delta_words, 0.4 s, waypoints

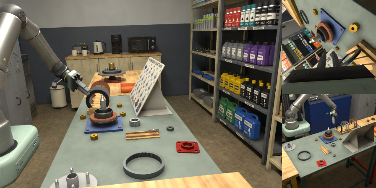R -286 287 1128, 77 53 -36, -26 77 58, 18. Base. Camera 1247, -1 26 96, 100 3 0

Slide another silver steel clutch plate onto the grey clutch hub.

R left 5 up 44 away 59 tipaway 21 cw 10 tipleft 10 B500500500
